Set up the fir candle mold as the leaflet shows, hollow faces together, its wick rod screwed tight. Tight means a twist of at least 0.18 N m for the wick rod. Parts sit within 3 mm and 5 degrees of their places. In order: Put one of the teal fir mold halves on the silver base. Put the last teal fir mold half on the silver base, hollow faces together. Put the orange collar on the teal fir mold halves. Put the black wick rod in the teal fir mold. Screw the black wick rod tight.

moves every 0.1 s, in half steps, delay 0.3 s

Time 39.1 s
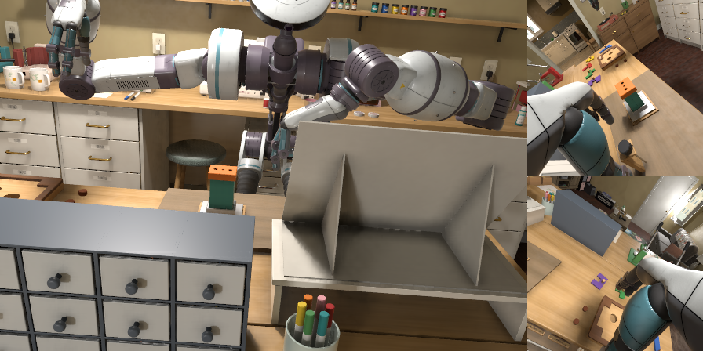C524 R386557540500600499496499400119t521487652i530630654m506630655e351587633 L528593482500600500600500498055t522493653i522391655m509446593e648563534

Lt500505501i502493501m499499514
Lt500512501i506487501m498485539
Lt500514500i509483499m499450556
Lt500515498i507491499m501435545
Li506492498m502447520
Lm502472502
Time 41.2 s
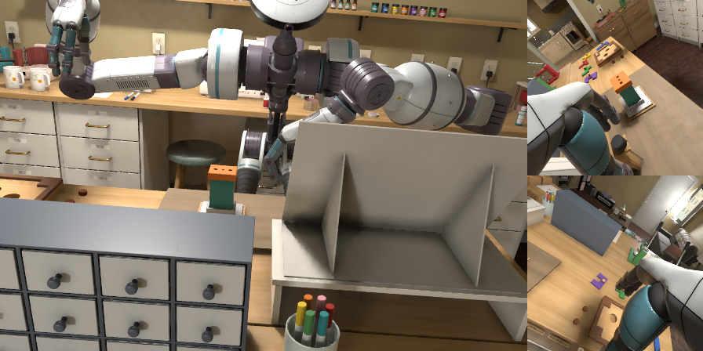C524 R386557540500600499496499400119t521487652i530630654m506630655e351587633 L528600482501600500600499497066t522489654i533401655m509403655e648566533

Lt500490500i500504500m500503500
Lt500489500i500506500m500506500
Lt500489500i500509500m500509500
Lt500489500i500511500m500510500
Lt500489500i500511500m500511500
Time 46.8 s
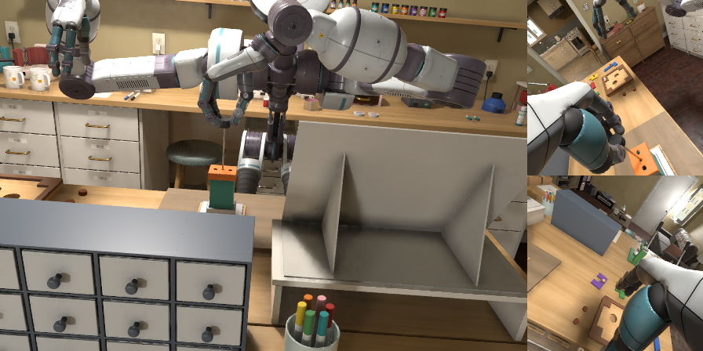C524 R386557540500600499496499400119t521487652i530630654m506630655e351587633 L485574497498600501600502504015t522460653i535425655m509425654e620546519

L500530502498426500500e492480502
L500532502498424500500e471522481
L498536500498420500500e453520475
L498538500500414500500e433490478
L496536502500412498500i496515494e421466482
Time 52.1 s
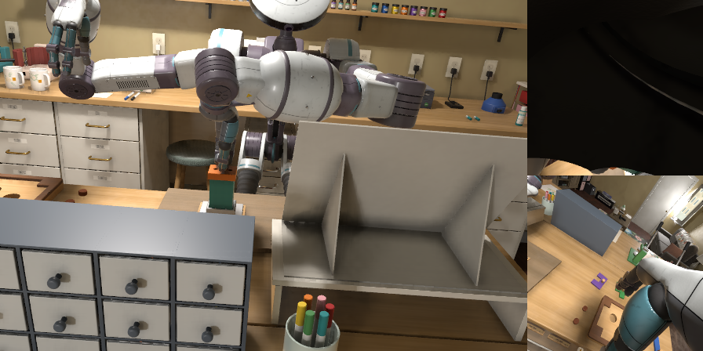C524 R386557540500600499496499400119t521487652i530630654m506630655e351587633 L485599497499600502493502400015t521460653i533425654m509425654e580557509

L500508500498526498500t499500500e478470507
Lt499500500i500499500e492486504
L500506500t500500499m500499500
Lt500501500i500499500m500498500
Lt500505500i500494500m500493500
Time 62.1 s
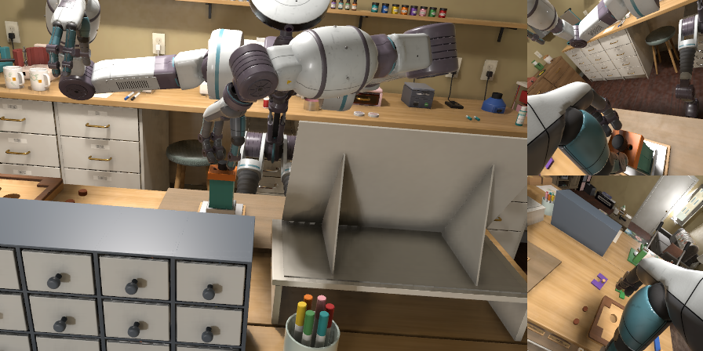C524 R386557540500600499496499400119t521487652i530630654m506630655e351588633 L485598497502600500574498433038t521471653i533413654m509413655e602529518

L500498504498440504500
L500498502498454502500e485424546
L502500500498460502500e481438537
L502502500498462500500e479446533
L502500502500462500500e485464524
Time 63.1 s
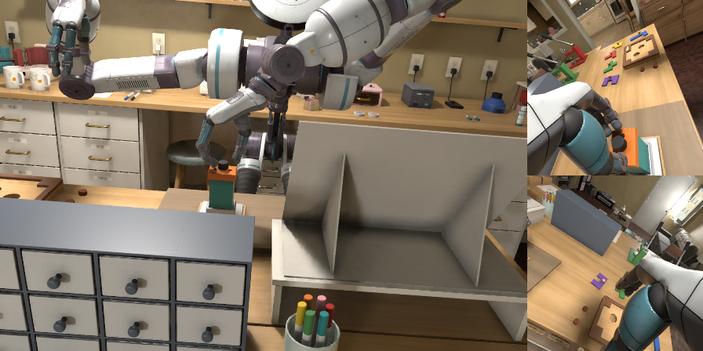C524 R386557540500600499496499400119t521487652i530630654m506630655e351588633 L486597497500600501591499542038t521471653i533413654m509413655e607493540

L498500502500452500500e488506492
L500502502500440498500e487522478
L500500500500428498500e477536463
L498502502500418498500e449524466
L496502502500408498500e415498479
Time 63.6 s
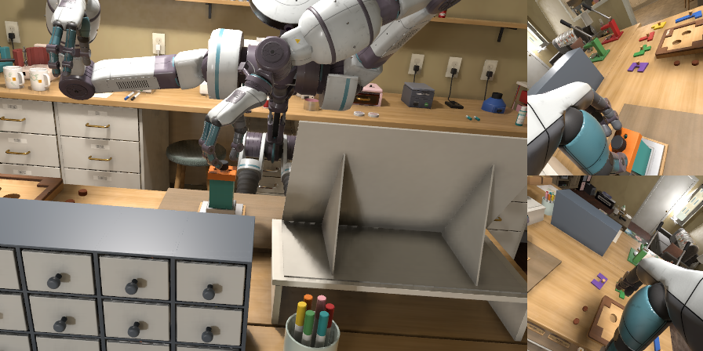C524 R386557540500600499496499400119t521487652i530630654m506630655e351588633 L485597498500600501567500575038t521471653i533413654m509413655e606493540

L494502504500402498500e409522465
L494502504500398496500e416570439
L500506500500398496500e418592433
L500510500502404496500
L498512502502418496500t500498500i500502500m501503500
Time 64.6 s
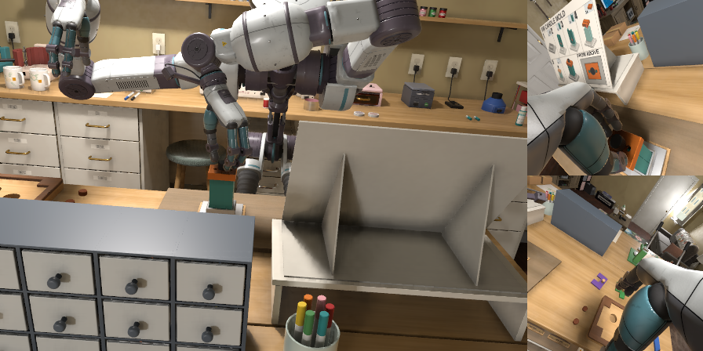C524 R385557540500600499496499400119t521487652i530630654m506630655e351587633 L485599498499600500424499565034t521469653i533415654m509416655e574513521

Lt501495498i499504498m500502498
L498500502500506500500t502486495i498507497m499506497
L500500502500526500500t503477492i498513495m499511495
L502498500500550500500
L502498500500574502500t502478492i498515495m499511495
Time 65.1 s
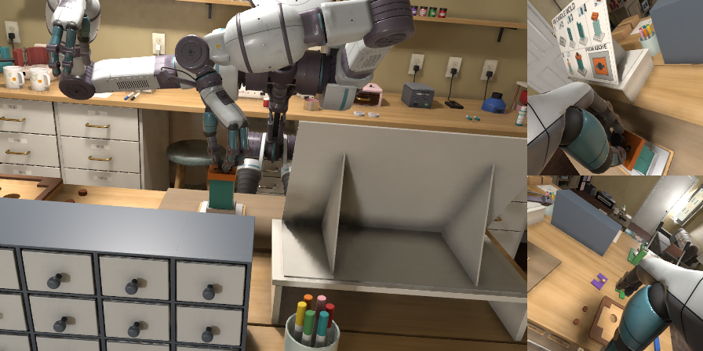C524 R386557540500600499496499400119t521487652i530630654m506630655e351588633 L485599498500600500419500559019t521461653i534421655m509423654e572514521

L502498500500594502500m500511496e600534491
L502498500500604502500
L504498500500606502500
L502498500500604504500e622544510
L502498498500600504500
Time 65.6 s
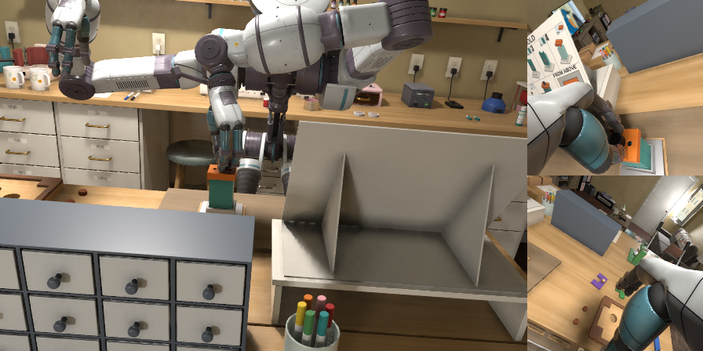C524 R385557540500600499496499400119t521487652i530630654m506630655e351588633 L485599498501600500461500592014t522458652i534422654m508426653e586517520

L500498500500592504500e596548513
L500498500502584504500
L500498498502578504500e556546508
L500498498502572504500
L500498498502568502500
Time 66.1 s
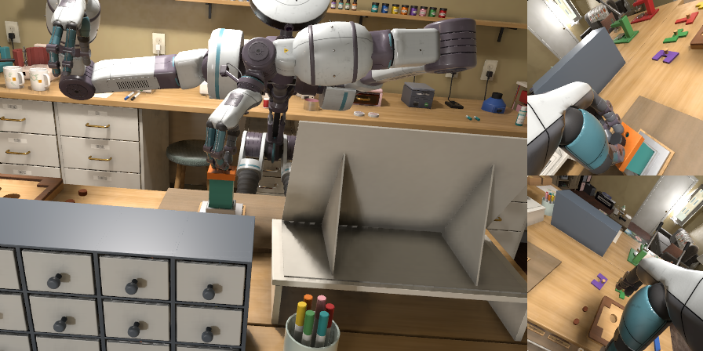C524 R386557540500600499496499400119t521487652i530630654m506630655e351588633 L486600498502600500552499585015t522459652i534422655m509426653e614528522

L500500498502568502500e512548492
L500500498502568502500
L500500498502568502500
L498500498502568500500
L498500498500574498500e457560473
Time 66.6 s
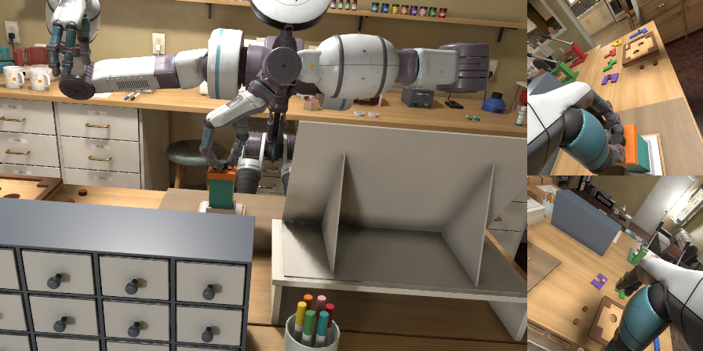C524 R386557540500600499496499400119t521487652i530630654m506630655e351588633 L486600497501600500595499532015t522459652i534422654m509426653e623540522

L498498500500582498500e439548470
L498498500502590498500
L496500500500600498500e401534467
L496500500500608498500
L496500502500610496500e383496476
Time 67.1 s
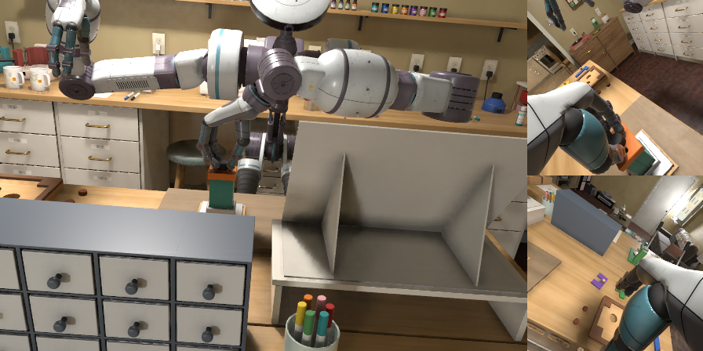C524 R386557540500600499496499400119t521487652i530630654m506630655e351588633 L485600497500600499594500465014t522459652i534422655m509426654e616557516

L496500504498610494500e378478482
L496500504498610494500e384466491
L498500504498606496500e400436499
L498500504496596496500e420402510
Re500502502 L498500504496580496500t500486496i498508498m499505498e435398516
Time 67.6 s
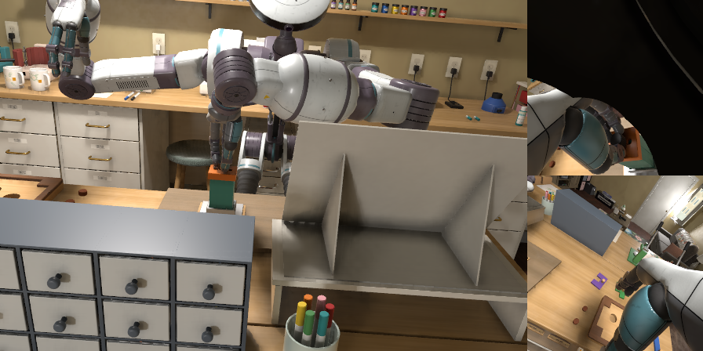C524 R386557540500600499496499400119t521487652i530630654m506630655e351587633 L485600497498600500521501402014t522459652i534423654m509426653e588561509

L498500502496558496500t500498500i500501500m500501500e453422517
L500500502496534496500t500501500i500499500m500499500e470446513
L500500500496514496500
Lt499500500i500499500m500498500
Lt499500500
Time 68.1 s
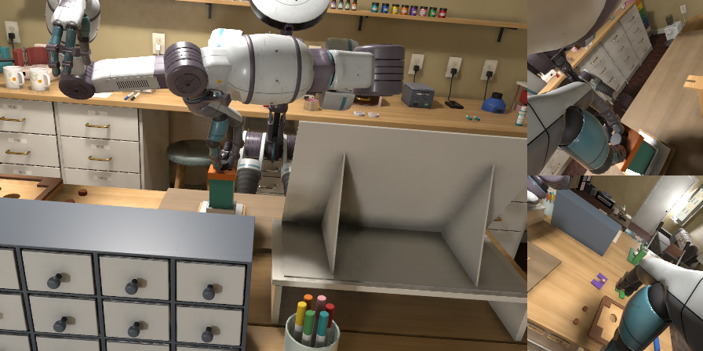C524 R386557540500600499496499400119t521487652i530630654m506630655e351587633 L484599497498600502445500417016t522460653i534422655m509426654e570541512

L502500500t499503500i500497500m500495500
L502500500500500500500t499509499i499492499m500488500
Lt499511500
Lt500507501i499495500m500493501
L500500500500496500500t500502501
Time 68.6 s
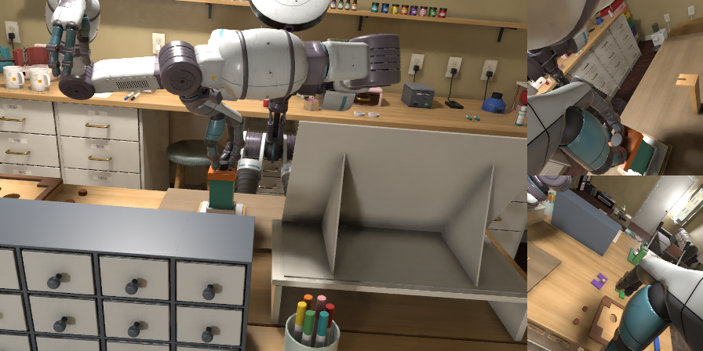C524 R386557540500600499496499400119t521487652i530630654m506630655e351587633 L484599497500600500440500420021t522463653i535420655m509424654e568538512

L500496500500478500500
L500492498500454500500i500501500e526494501
L502492498500428500500e548492501
L504492498500408500500e570494502
L506496498502396502500e592494505
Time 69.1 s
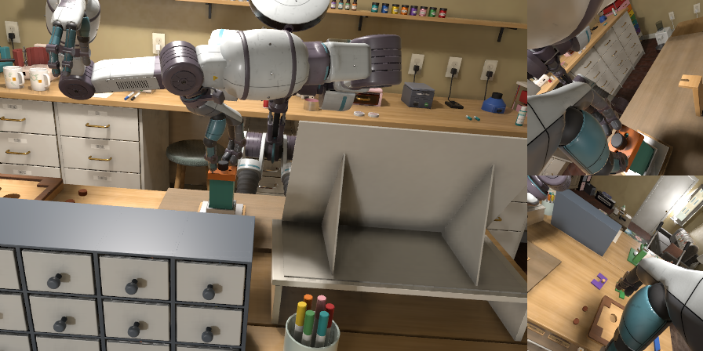C524 R385557540500600499496499400119t521487652i530630654m506630655e351588633 L484599497500600500445500416039t521472653i533412655m509413655e569538512

L504496498502390502500e606488511
L504496498502390504500e609478519
L504498500502390504500e611468529
L504498500502390504500e609452541
L502498502500392504500e593432551
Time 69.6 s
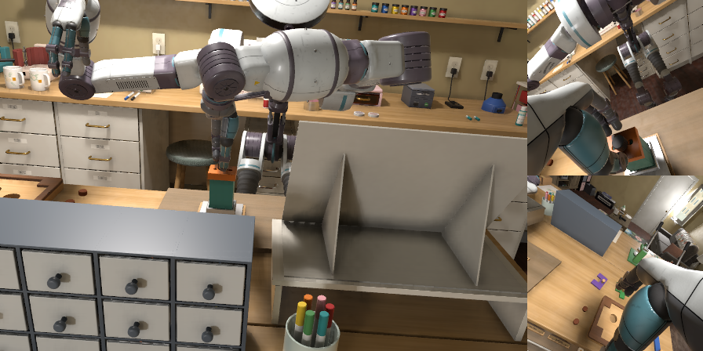C524 R386557540500600499496499400119t521487652i530630654m506630655e351588633 L485598497502600499527499404038t521471653i534413655m509413655e587535514

L502498502500402506500e566416556
L502498504498412506500
L502498502498426504500e508394562
L500500504500444502500
L500500502500456502500e483430542
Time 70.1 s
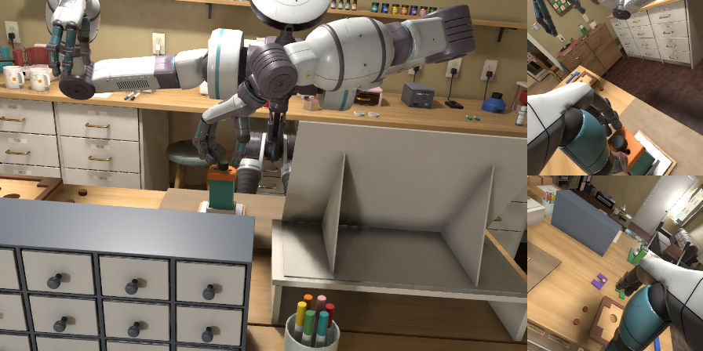C524 R386557540500600499496499400119t521487652i530630654m506630655e351588633 L485598497502600501595499470038t521471653i534413655m509413655e610519525

L502500500498460502500e481440537
L502500502498462500500e481450533
L500500504500462500500e489472520
L500500504500462500500e500488510
L500500502498460500500e502494504
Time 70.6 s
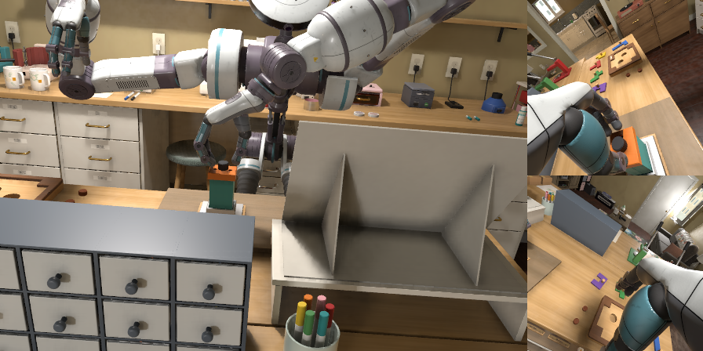C524 R385557540500600499496499400119t521487652i530630654m506630655e351587633 L485598497500600501597500523038t521471653i533413655m509413655e608496538

L500500502498460500500e498496502
L500500500500460500500e492494502
L500500500500460500500e490496500
L500500502500450500500e488508490
L498500502500436498500e485526474
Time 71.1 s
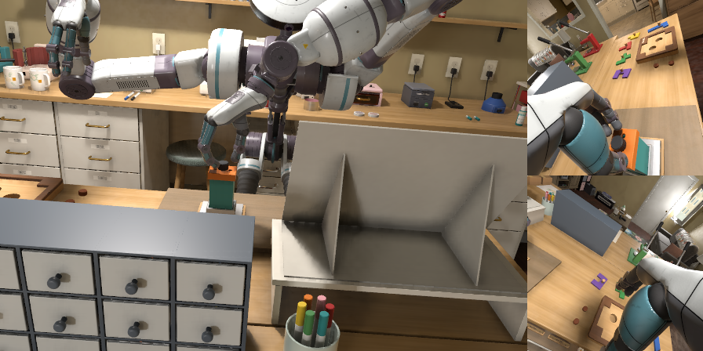C524 R386557540500600499496499400119t521487652i530630654m506630655e351587633 L486598498500600501582500557038t521471653i534413655m509413655e607493540

L498500500500426498500e475540461
L498502502500416498500e443518470
L498502502500406498500e413498479
L496502504500400498500e409528461
L496504504500398496500e420578436
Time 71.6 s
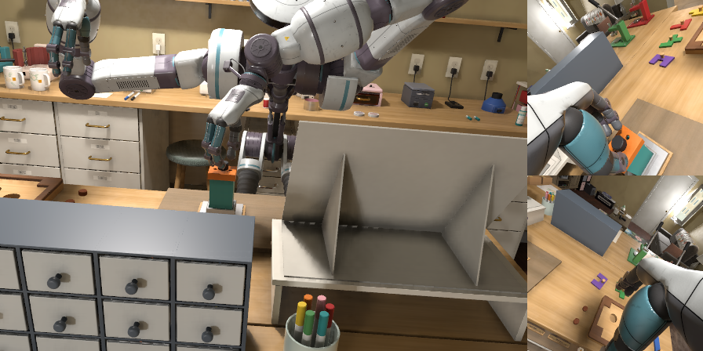C524 R386557540500600499496499400119t521487652i530630654m506630655e351587633 L485597498499600501542499591038t521471653i534413655m509413655e604498535

L498508500502400496500e418592435
L500512500502406496500
L498510504502422494500t500496500i500503500m500503500
L496508506502446494500t500493500i500506500m500507500
L498506504502470496500t500490500i500509500m500510500
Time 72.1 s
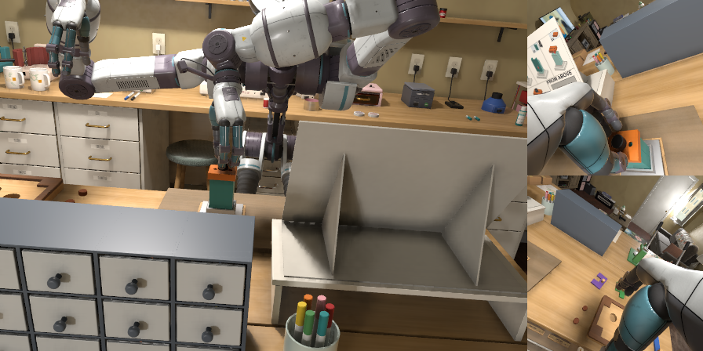C524 R385557540500600499496499400119t521487652i530630654m506630655e351587633 L485597498498600500461499592038t521471653i534413655m509413655e584510523

L502506500502488498500t500489500i500511500m500511500
Lt500498500i500501500m500501500
L500502502t501495498i499502499m500501498
Lt502485494i499505497m500504496
L500500502500510500500t502481493i499509497m499508496
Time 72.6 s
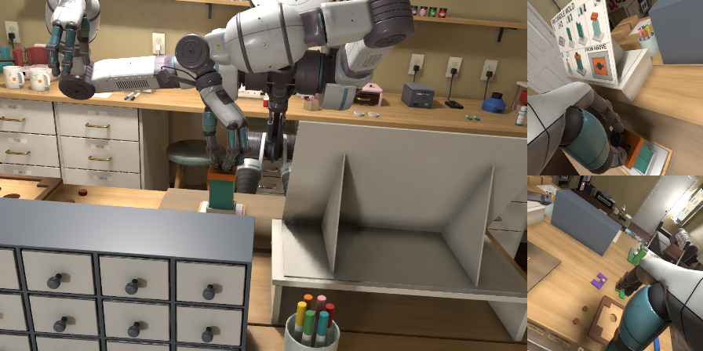C524 R385557540500600499496499400119t521487652i530630654m506630655e351587633 L484599498500600500420500560023t521463653i534419655m509421655e572514521

L502500500500530500500t501488496i499508498m499505498
L502498500500554500500t501487496i498511497m500508498e542490505
L502498500500578500500t501485496m500508498e572504500
L502498500500596502500t501483495i498511497e604540489
L502500500500606502500t501480493i498512496m499509496
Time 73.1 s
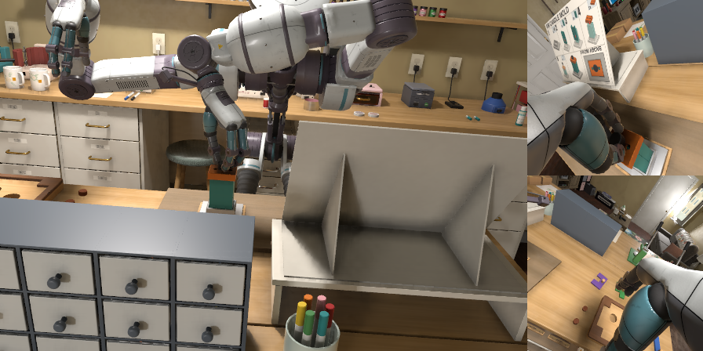C524 R385557540500600499496499400119t521487652i530630654m506630655e351588633 L485600498500600500423500564016t522458652i534421654m509423653e574514521

L504500498498608502500t502479492i498513496m500510496
L502498500500604504500m500510496e622544512
L502498500500598504500
L500498498500590504500e590548513
L500498498502582504500
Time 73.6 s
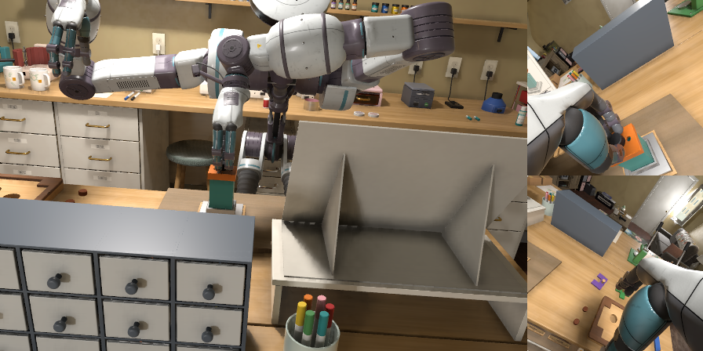C524 R386557540500600499496499400119t521487652i530630654m506630655e351588633 L485600498502600500505500600015t521458652i533422654m508424653e600522520

L500498498502576504500e552542508
L500500498502572504500
L498498498502570502500
L498498498502568502500
L498500498502568502500e503592480
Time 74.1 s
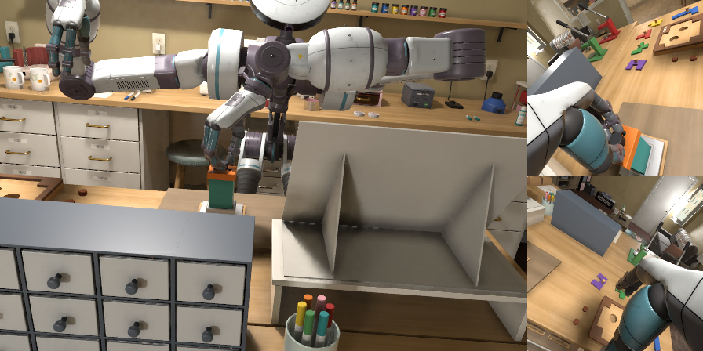C524 R386557540500600499496499400119t521487652i530630654m506630655e351588633 L486600498501600500577499564015t522458652i533422654m509425653e620533523

L500500496502570500500
L500500496502572500500
L496500500500578500500
L496500500500584498500e435546472
L496500500500592498500
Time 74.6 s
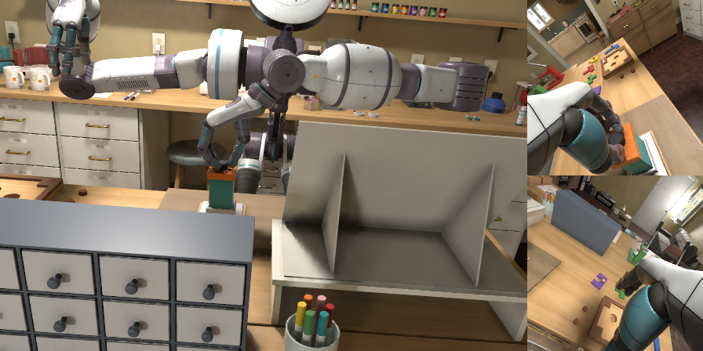C524 R386557540500600499496499400119t521487652i530630654m506630655e351588633 L486600497500600500600500504015t522458652i533422654m509425653e622552519

L496500500500602498500e397526469
L496500502500608496500e381506470
L496500504500610494500t501479493e381484478
L496500504498610494500e380474484
L496500504498610496500e390448493
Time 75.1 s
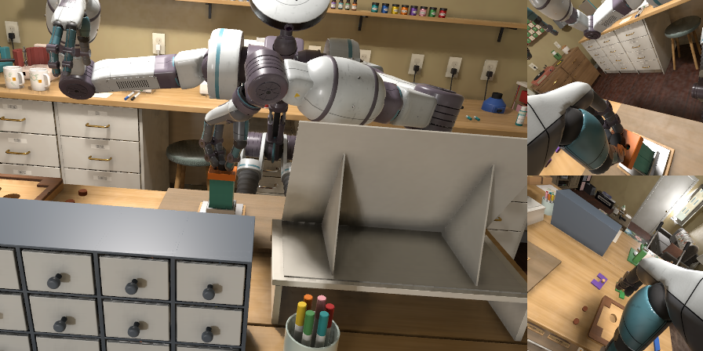C524 R386557540500600499496499400119t521487652i530630654m506630655e351587633 L485600497498600499570501429015t522458652i533422654m509425653e604565512

L496500504498604496500e408412503
L496500504496594494500t501479493i499511496m500508496e422388514
Re500500502 L498500504496574494500t500490497i499505498m500504498e439402518
L498500504498550496500t499500500i499500500m499500500e461428517
L500500500498528496500t500501500i499499500m500499500
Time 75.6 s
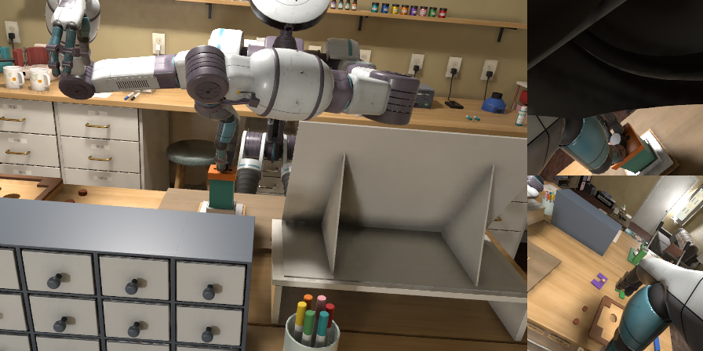C524 R386557540500600499496499400119t521487652i530630654m506630655e351587633 L484600497498600501477500403015t522459652i533422654m509425653e577554509

Le486480506
L502502500498502498500t500500499i500499500m500498500
Lt500501500i500499500m500498500
Lt500505500i500495500m500494500
Lt500510500i500492500m500491500
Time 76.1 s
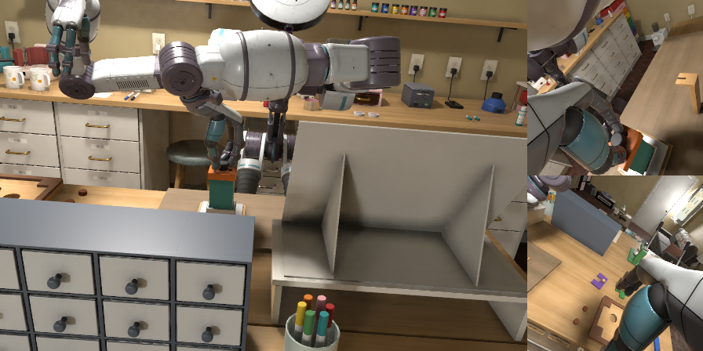C524 R386557540500600499496499400119t521487652i530630654m506630655e351587633 L484600497500600501439501421019t522461653i533420654m509424653e568538512

Lt499510500i500494500m500491501
L502500498t500505501
Lt500501501
hold
hold
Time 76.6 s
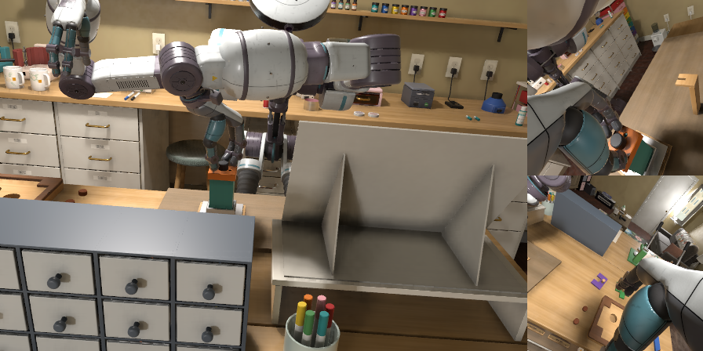C524 R386557540500600499496499400119t521487652i530630654m506630655e351587633 L484600497500600500439500421033t522468652i533414654m509417653e568538512

L500496500500478500500
L500492500500454500500e524500499
L502490498500430500500e544492501
L502490498502410502500e566492502
L504494498502396502500e590492505
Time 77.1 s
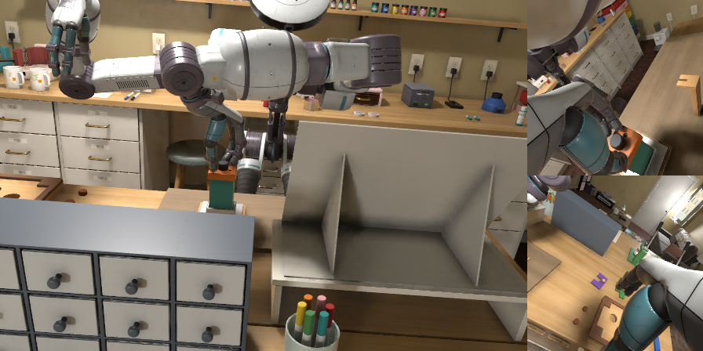C524 R385557540500600499496499400119t521487652i530630654m506630655e351587633 L484599497500600500445500417038t521471653i533413654m509413654e569538512

L506498498502392502500e606488511
L504496498502390504500e613480519
L504498500502390504500e615470529
L504496500500390504500e607454539
L502498502500392504500e597434551
